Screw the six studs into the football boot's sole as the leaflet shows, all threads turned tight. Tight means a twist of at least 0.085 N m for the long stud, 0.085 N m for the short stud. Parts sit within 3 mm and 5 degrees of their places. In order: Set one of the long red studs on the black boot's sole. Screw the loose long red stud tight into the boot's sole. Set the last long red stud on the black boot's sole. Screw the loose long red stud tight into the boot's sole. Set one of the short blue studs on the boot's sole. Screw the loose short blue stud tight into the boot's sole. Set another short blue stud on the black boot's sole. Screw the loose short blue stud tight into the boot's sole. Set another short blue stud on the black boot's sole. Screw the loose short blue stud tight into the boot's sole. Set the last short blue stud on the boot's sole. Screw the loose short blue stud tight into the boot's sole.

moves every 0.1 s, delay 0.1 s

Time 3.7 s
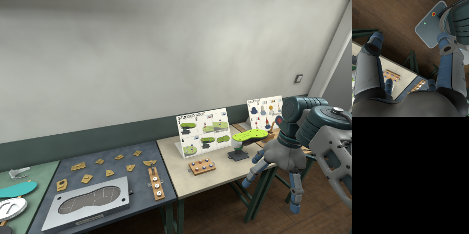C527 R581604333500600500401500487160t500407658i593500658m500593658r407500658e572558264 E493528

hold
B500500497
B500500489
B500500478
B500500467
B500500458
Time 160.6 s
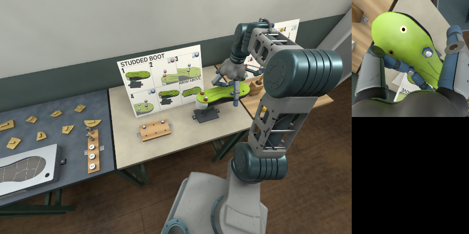C557 R562633378500600500401500488014t500484627i611500648m500517626r389500648e562551308 E525557

R500501500500509500500t500502499i497500502r503500502
Ri495500503m500498500r505500503
Rt500502498i494500504m500498499r506500503
Ri493500504r506500504
R499500500t500501499i498500501m500499499r501500501
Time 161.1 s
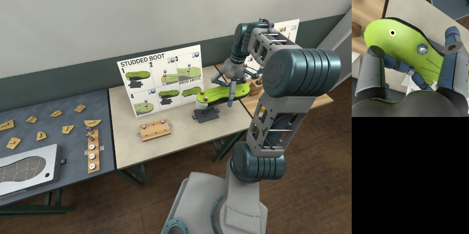C557 R562633378500600500400500501014t500484627i606500651m500517626r394500651e562551308 E525557

R499498500t500500501i503500498m500500501r496500498
R500493500t500498500i505500497m500502500r496500497
R500484500t500496500m500505500
R500477499t500491499i506500496m500508500r494500496
R500475499t500493501i511500493r490500493
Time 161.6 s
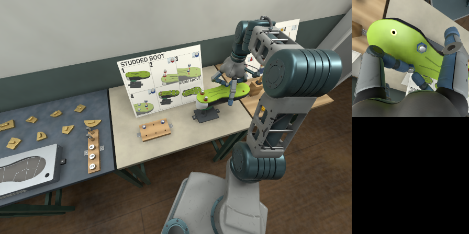C557 R562627378500600500400500501022t500479627i609500650m500521626r391500649e562550307 E525557

R500477500i512500491m500504501r488500491
R500480500i511500492m500502501r490500492
R500487500i507500494r493500494
R500494500r495500496
hold
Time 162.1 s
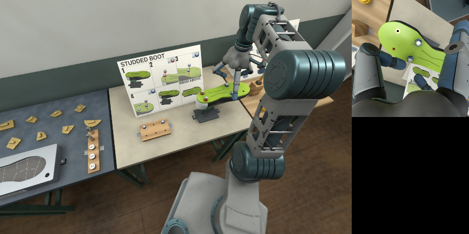C557 R562619378500600500400500501031t500475628i622500640m500525627r378500640e562550306 E525557

Ri502500498
Ri501500499
Rt500499500m500501501
Rt500493510i496500503m500507511r504500504
Rt500475525i487500510m500527527r514500511
Rt500453530i477500516m500552530r524500516
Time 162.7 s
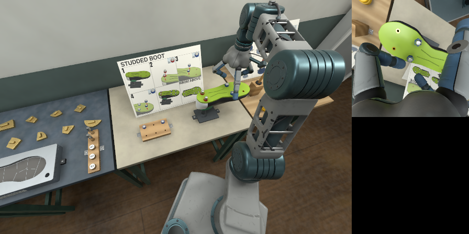C557 R562619378500600500400500501046t500467639i620500641m500532638r380500641e562550306 E525557

Rt500441519i474500516m500560520r526500516
Ri480500511r520500511
Rm500525499r511500505
Rt500493498
hold
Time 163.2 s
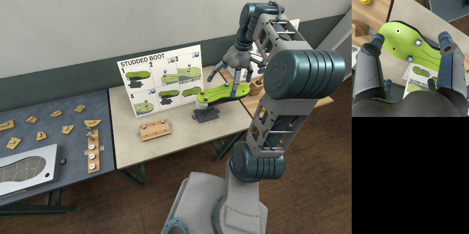C557 R562619378500600500400500501160t500408658i594500657m500592658r406500657e562550306 E525557

R501500500500499500500t500505500i493500500m500494500r506500500
R501500500500490500500t500513500i487500500m500488500r512500500
R501500500500480500500r512500500
R501500500500475500500t500511500i489500500m500490500r511500500
R500500500500474500500t500512500i489500500m500490500r511500500e500500500
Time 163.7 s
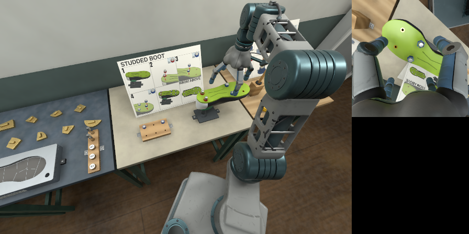C557 R562619378500600500402500478141t500421657i581500658m500581658r419500658e563550306 E525557

R500500500500474500500t500512500i488500500m500489500r511500500
R499500500500474500500t500512500i489500500m500490500r511500500
R500500499500475500500t500512500i489500500m500490500r511500500
R500500499500475500500t500512500i488500500m500490500r511500500
R500500500500474500500t500512500i488500500m500490500r511500500
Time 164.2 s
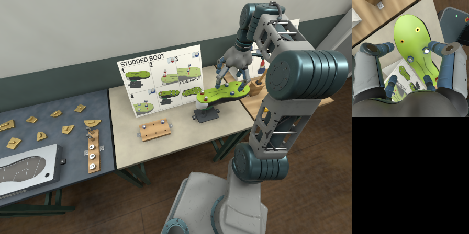C557 R562619378500600500423500436108t500439658i565500658m500567658r434500658e563550306 E525557

R500499500500474500500t500512500i489500500m500490500r511500500
R500500500500475500500t500512500i488500500m500489500r512500500
R500500500500475500500t500512500i488500500m500489500r512500500
R501500500500474500500t500512500i488500500m500488500r512500500
R501500500500474500500t500512500i488500500m500488500r512500500
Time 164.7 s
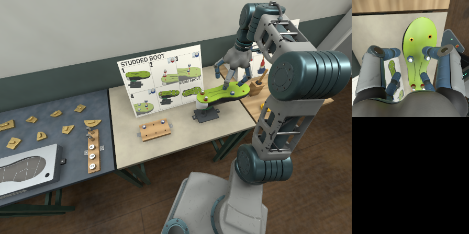C557 R562619378500600500461500408075t500458658i548500658m500552658r451500658e565550306 E525557

R500500500500475500500t500513500i487500500m500487500r513500500
R500500500500477501500t500513500i487500500m500487500r513500500
R500500500500485501500t500508500i487500500m500486500r513500500
R500500500500494500500t500506500i487500500m500486500r513500500
Ri494500500m500488500r506500500
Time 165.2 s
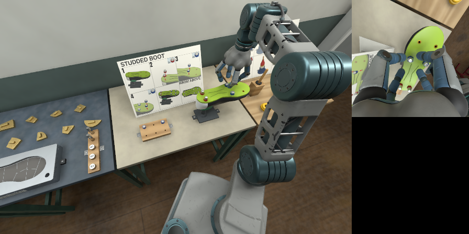C557 R562619378500600500492500400040t500473658i530500658m500533658r469500658e566551306 E525557

Rt500504499i494500499m500493499r506500499
R501499499t500501499i498500499m500496499
Rt500504499i493500498m500494498r507500498
Rt500501500i497500500m500497500r504500500
Rt500502500i497500499m500496499r503500499
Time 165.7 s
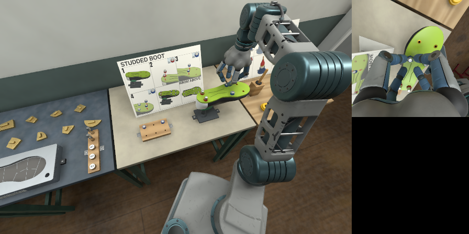C557 R562619378500600500492500400026t500478657i523500657m500523657r477500657e566551306 E525557

Rt500500501i500500501m500500501r501500501
R500501500t500502500i497500499m500496499r503500499
R500507500t500499501i500500501m500500501r500500501
R500513500t500499500
R500514500
R500511500t500505500i496500500m500495500r504500500
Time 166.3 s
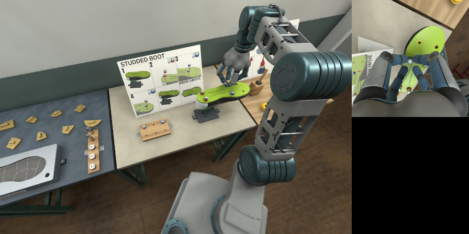C557 R562622378500600500492500400025t500478658i522500657m500522658r478500657e567551306 E525557

R500507500i495500500r505500500
R500504500t500505500i495500500m500494500r505500500
Rt500506500i495500500m500494500r505500500
Rt500501500i495500500m500500499r503500500
R500501500t500502499i499500499m500497498r502500499
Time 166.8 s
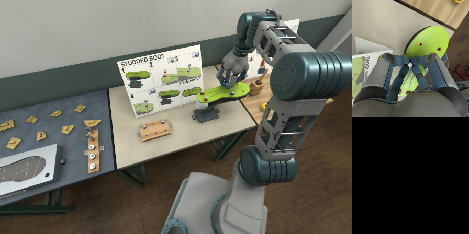C557 R562624378500600500492500400017t500482659i517500658m500518659r482500658e567551307 E525557

Rt500505497i495500497m500491496r506500497
Rt500507496i492500495m500489495r509500495
R500501500500512500500t500506497i492500496
R500501500500534500500
R500501500500551500500i493500497m500491496
R500501500500557500500
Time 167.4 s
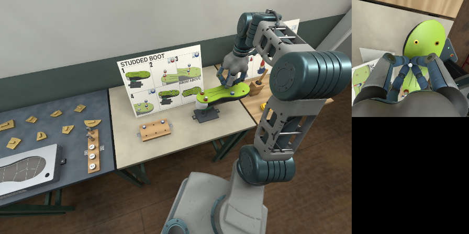C557 R562625378500600500453500412015t500483657i516500657m500517658r483500657e566551307 E525557

R500501500500558500500
R500500500500558500500
R500500500500558500500
R500501500500558500500
R500501500500558500500
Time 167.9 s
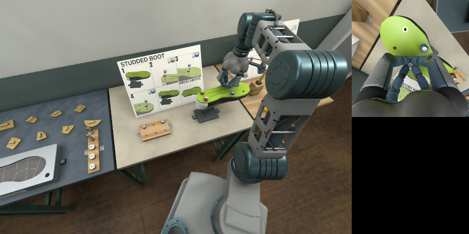C557 R562625378500600500400500507015t500483657i516500657m500517658r483500657e562550306 E525557

R500501501500558500500
R500500501499557500500
R500500500499557500500
R500501500500557500500
R500501500500558500500e488499500
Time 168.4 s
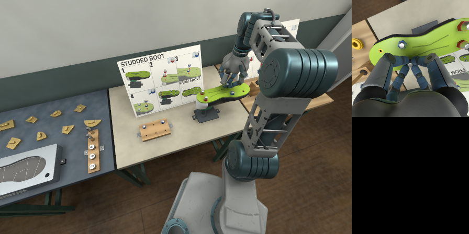C557 R562625378500600500446500584015t500483657i516500657m500517658r483500657e558549307 E525557

R501501500500558500500
R500501500500557500500
R500500500500557500500
R500501500500558500500
R500501500500558500500
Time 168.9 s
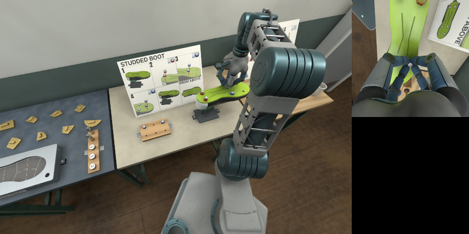C557 R562625378500600500545500589015t500483657i516500657m500517658r483500657e553549307 E525557

R501500500500557500500
R500500500500557500500
R500500500500557500500
R500501500500557500500
R500501500500558500500
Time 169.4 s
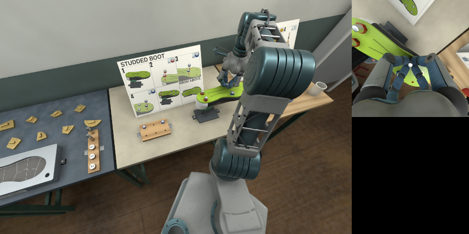C557 R562625378500600500600500507015t500483657i516500657m500517658r483500657e549550308 E525557

R500500500500558500500
R500500500500557500500
R500501500500557500500
R500501500500557500500
R500500500500557500500
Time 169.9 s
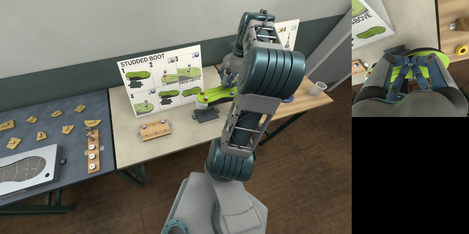C557 R562625378500600500557500418015t500483657i516500657m500517658r483500657e546551308 E525557

R500500500500558500500
R500500500500548500500t500503499i496500498m500495498r504500498
R500500500500530500500t500499500i501500500m500499500r499500500
R500501500500514500500t500498500i502500500m500502500r498500500
R500501500500505500500t500496500i504500500m500504500r496500500
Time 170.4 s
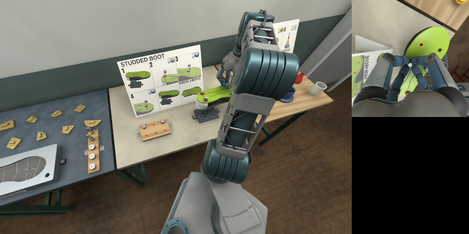C557 R562625378500600500491500400017t500482658i518500657m500518658r482500657e545551308 E525557

Rt500496500i504500500m500505500r496500500
Rm500504500
Ri502500500
R500499500500496499500
R500499500500477500500i501500500m500500499
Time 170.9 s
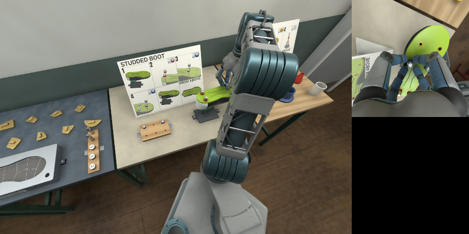C557 R562625378500600500492500400026t500478658i521500657m500523658r478500657e544551308 E525557

R500500500500456500500
R501500500500445500500
R500500500500443500500
R500500500500443500500
R500500500500443500500
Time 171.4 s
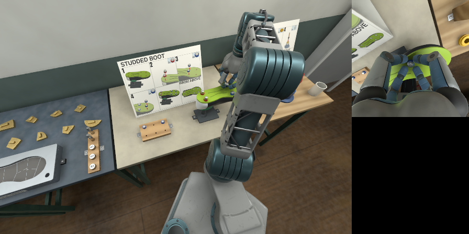C557 R562625378500600500574500433025t500478658i522500657m500522657r478500657e547550308 E525557

R500500500500443500500
R500500500500442500500e504500500
R501500500500442500500
R500500500500443500500
R500500499500443500500
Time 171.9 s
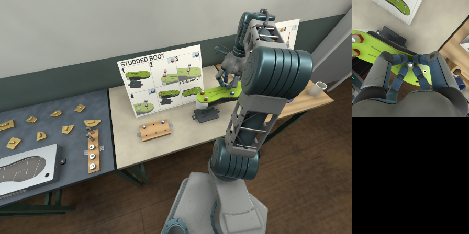C557 R562625378500600500596500529025t500478658i522500657m500522657r478500657e550550307 E525557

R500500500499443500500
R500499500499443500500
R501500500500443500500
R501500500500442501500
R500500500500442500500
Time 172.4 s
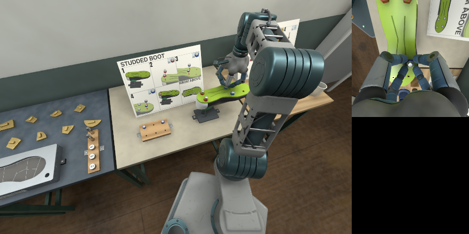C557 R562625378500600500523500597025t500478658i522500657m500522657r478500657e554549307 E525557

R500500500500443500500
R500500500500443500500
R500500500500443500500
R500500500500443500500
R500500500500443500500
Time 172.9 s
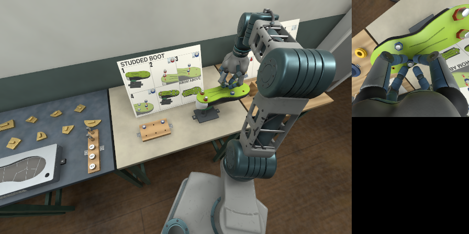C557 R562625378500600500428500570025t500478658i522500657m500522657r478500657e559549306 E525557

R500500500500443500500
R500500500500442500500
R500500500500442500500
R500500500500443500500
R500500500500443500500
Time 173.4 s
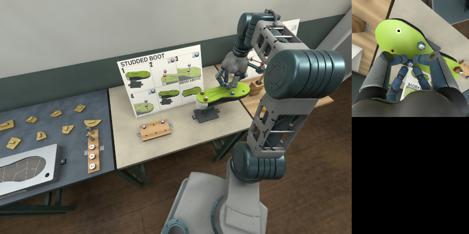C557 R562625378500600500403500474025t500478658i522500657m500522657r478500657e563550307 E525557

R500500499500443500500
R501499499500443500500
R501499500500443500500
R500500500500445500500t500506500i495500500m500496500r505500500
R500501500500460500500
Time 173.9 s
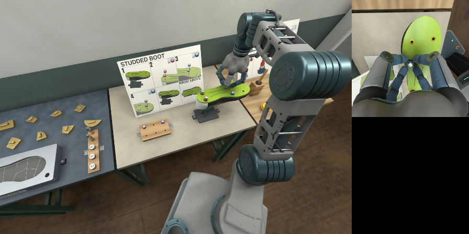C557 R562625378500600500472500404024t500479658i522500657m500522657r479500657e566551307 E525557

R500500500500478500500t500506500i495500500m500496500r505500500
Rt500504500i495500500m500496500r505500500
R500500500500498500500t500500499i495500500m500495500r500500499
Rt500503498i498500499m500498499r503500498
Rt500506497i494500496m500494497r508500496
Ri494500496
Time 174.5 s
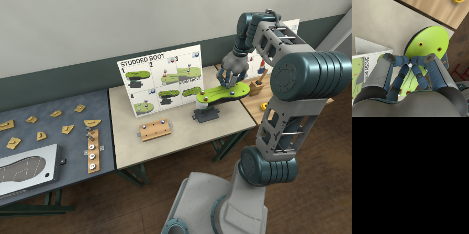C557 R562625378500600500492500400016t500483658i517500658m500518658r482500657e567551307 E525557

R500500500500512500500t500505498i495500497m500495497r507500497
R500500500501534500500r506500498
R500500500501551500500i494500497
R500500500500557500500t500505498m500494497r507500497e491497500
R500500500500558500500t500506498i492500497m500493497r508500497
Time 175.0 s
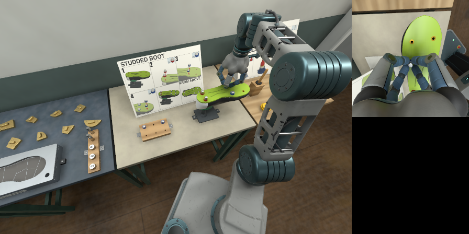C557 R562625378500600500435500424015t500484658i517500657m500518657r483500658e565550307 E525557

R500500500500558500500r508500496
R500500500500557500500
R500500500500557500500i492500496
R500500500500557500500
R500500500500558500500
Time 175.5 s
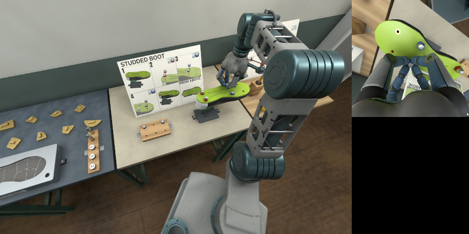C557 R562625378500600500401500517014t500484658i516500657m500518657r483500657e561550306 E525557

R500500500500558500500
R500500501500557500500
R500500501500557500500
R500500501500557500500
R500501501500558500500
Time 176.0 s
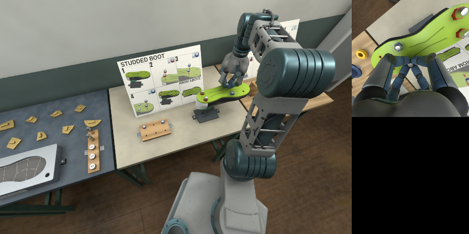C557 R562625378500600500464500593014t500484658i517500657m500517657r483500657e557549307 E525557

R500500501500558500500
R500500501500557500500
R500501501500557500500
R501500500501557500500
R501500500501558500500
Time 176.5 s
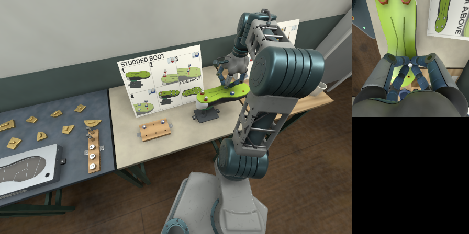C557 R562625378500600500562500578014t500484658i516500657m500517657r483500657e553550307 E525557

R501500500500558500500
R501500500500557500500
R501500500500557500500
R501500500500558500500
R501500500500558500500
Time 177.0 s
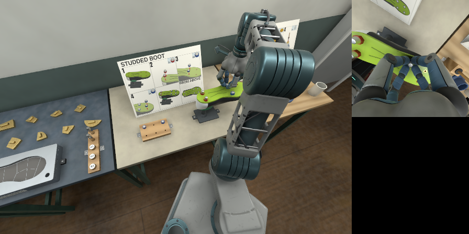C557 R562625378500600500599500486014t500484658i516500657m500517657r483500657e549550308 E525557

R500500500500557500500
R500500500500557499500
R500500500500557499500
R500500499500558500500
R501500499500558500500
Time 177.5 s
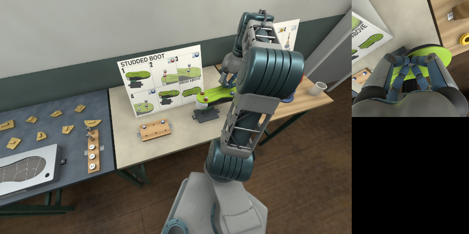C557 R562625378500600500539500408014t500484658i516500657m500517657r483500657e546551308 E525557

R500500500500548500500t500503498i496500498m500497498r504500498
R500500500500530500500t500501500i501500500m500501500r501500500
R500500499500514500500t500498500i502500500m500502500r498500500
Rt500496500i504500500m500504500r496500500
Rt500493499i506500500m500506500r494500499
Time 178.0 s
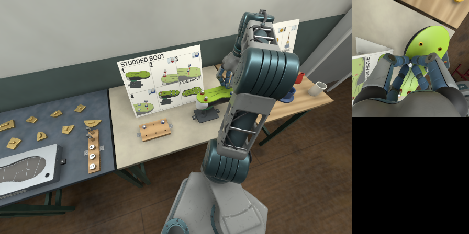C557 R562625378500600500490500401018t500482658i519500657m500519657r481500658e545551308 E525557

Rt500494499m500503500r495500500
R500500501500500500500t500497500i502500500r498500500
hold
R500500500t500501500m500500501
R500500500500496500500
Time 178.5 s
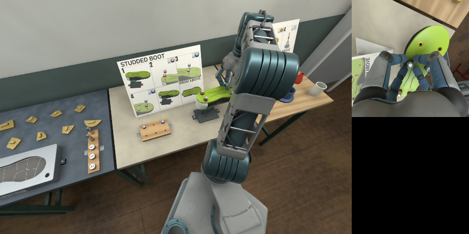C557 R562625378500600500490500401027t500477658i522500657m500522657r477500657e545551309 E525557

R500500500500477500500
R500500500500456500500e500500500
R501499499500445500500
R500499499500443500500
R501500500500443500500
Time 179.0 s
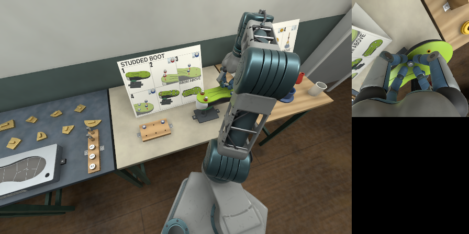C557 R562625378500600500559500419026t500477657i522500657m500523658r477500657e546551308 E525557

R501500501500443500500
R500500500500442500500
R500500499500442500500
R500500500500443500500
R500500500500443501500
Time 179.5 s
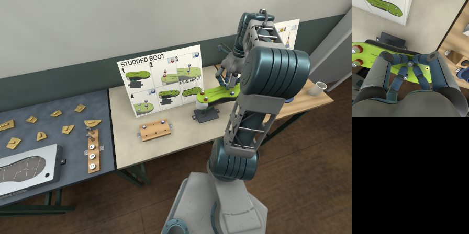C557 R562625378501600500600499509026t500477657i522500657m500523658r477500657e549550308 E525557

R500500500500443501500
R501500500500443500500
R500500500500442500500
R500500500500442500500
R501500500500443500500
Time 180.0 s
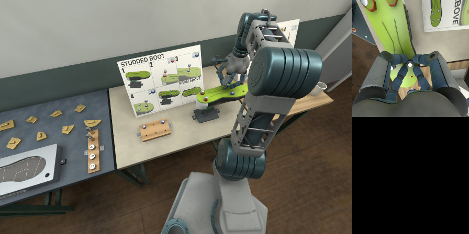C557 R562625378500600500543500591026t500477657i522500657m500523658r477500657e553549307 E525557

R500500500500443500500
R500500500499443500500
R500500500500443500500
R500500500500443500500
R500500500500443500500
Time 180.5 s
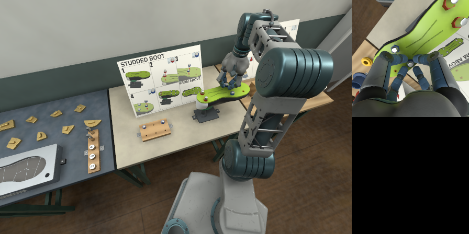C557 R562625378500600500444500583026t500477657i522500657m500523658r477500657e558549307 E525557

R500500500500443500500
R500500500500442500500
R500499500500442500500
R500499500500443500500
R500500500500443500500
